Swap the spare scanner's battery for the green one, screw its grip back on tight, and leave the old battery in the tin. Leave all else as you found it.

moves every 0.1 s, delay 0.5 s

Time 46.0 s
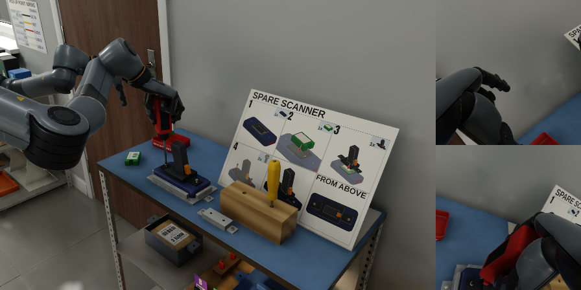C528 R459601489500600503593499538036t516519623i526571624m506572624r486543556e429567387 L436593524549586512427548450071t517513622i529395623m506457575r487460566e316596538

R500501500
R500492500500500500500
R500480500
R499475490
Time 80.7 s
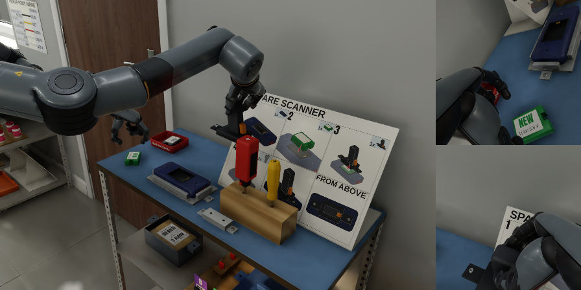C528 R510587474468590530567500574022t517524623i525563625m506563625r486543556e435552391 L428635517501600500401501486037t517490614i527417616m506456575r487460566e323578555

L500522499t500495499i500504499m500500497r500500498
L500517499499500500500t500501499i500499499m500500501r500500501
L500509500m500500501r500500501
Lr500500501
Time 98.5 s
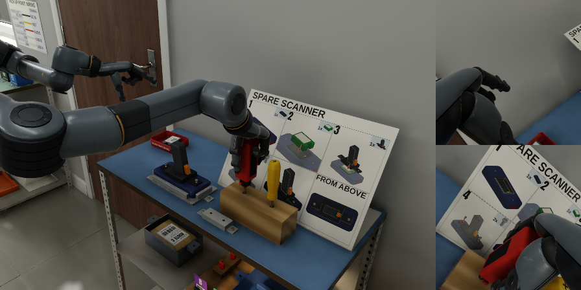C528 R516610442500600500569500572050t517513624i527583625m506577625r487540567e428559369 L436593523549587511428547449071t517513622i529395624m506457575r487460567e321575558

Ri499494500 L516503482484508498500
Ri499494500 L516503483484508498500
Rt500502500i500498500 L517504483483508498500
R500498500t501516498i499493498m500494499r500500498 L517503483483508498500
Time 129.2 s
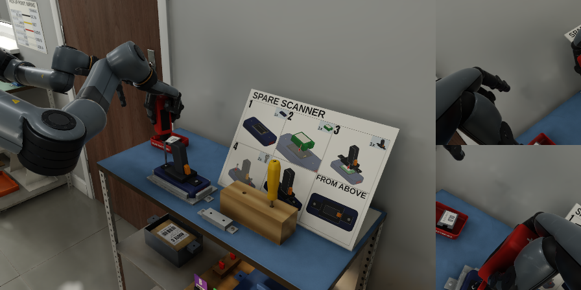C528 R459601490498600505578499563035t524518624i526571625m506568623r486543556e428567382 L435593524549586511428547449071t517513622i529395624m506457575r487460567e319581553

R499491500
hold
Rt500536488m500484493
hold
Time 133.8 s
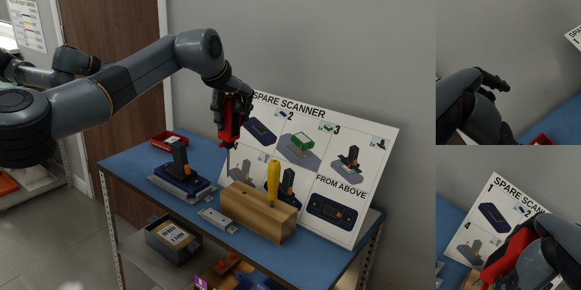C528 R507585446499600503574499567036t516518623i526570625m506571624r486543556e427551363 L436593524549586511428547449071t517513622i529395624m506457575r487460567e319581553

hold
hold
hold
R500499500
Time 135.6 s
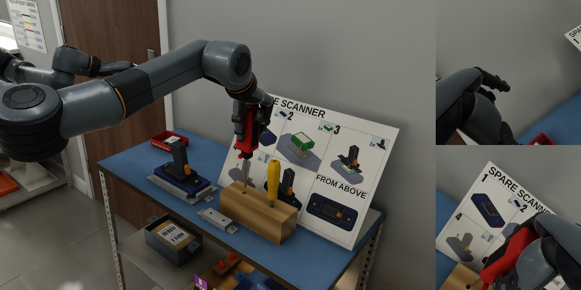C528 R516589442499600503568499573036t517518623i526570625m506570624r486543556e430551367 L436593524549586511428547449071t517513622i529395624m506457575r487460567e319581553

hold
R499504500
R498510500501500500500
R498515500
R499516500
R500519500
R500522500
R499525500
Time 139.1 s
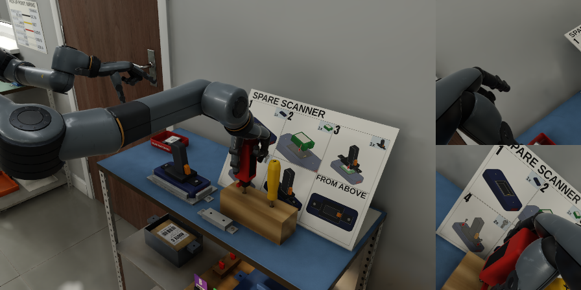C528 R516610442500600504568498573066t516505623i527587625m506587624r487540564e427560369 L435593524549586511428547449071t517513622i529395624m506457575r487460567e319581553

R500475500e503488496
R499467500e504484495
R498462500
R499460500
R493464498501500496500
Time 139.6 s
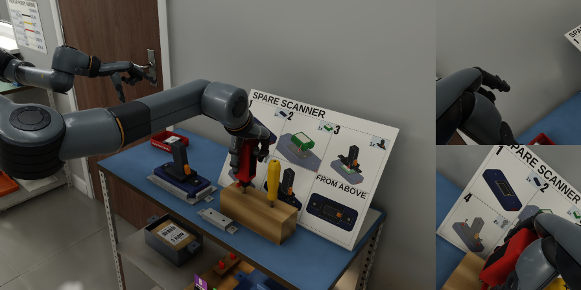C528 R516609442499600504568498573067t516505623i527588625m506588624r487540567e428559369 L435593524549586511428547449071t517513622i529395624m506457575r487460567e319581553

R483470494502500490500
R474478490503500487500
R470482489504500485500
R470486490503500485500
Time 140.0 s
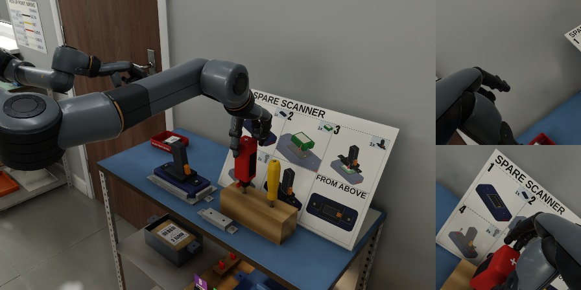C528 R515596442500600504568498573067t516505623i527588625m506588624r487540567e429554367 L435593524549586511428547449071t517513622i529395624m506457575r487460567e319581553

R473489492503500487500
R479492494503500489500
R485494496502500492500
R490496497501500496500e491495490
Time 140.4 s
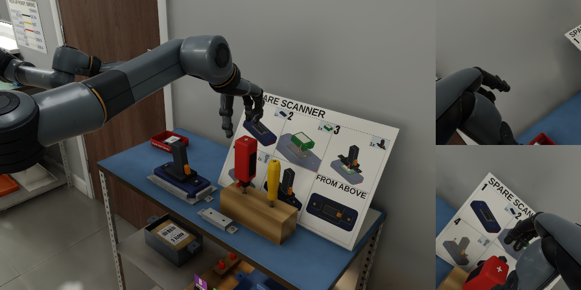C528 R509583440512599506567487573067t516505623i527588625m506588624r487540567e424550356 L436593524549587511428547449071t517513622i529395624m506457575r487460567e319581553

hold
R499501500500500500500
hold
hold
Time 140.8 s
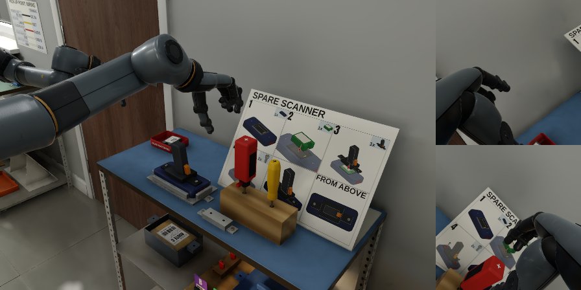C528 R498577436532594511563470572067t516505623i527588625m506588624r487540567e413549342 L435593524549586511428547449071t517513622i529395624m506457575r487460567e319581553

hold
hold
hold
hold
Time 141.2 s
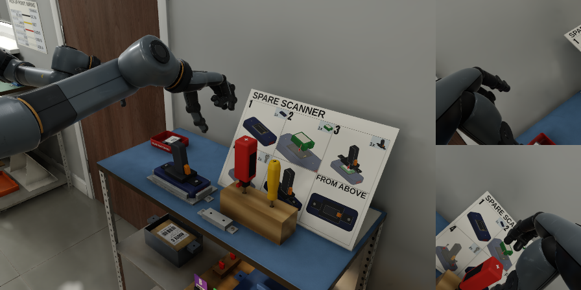C528 R496576436536593511562467571067t516505623i527588625m506588624r487540567e411548340 L435593524549586511428547449071t517513622i529395624m506457575r487460567e319581553

hold
hold
hold
hold
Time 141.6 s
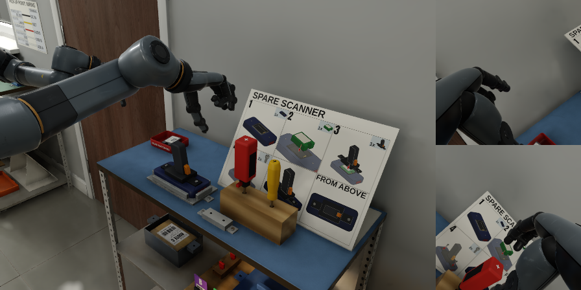C528 R496576436536593511562467571067t516505623i527588625m506588624r487540567e411548340 L435593524549586511428547449071t517513622i529395624m506457575r487460567e319581553

hold
hold
hold
hold
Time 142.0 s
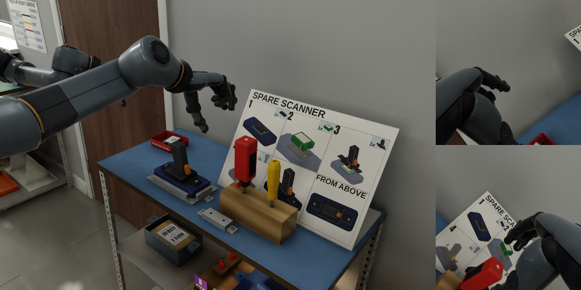C528 R496576436536593511562467571067t516505623i527588625m506588624r487540567e411548340 L435593524549586511428547449071t517513622i529395624m506457575r487460567e319581553

done
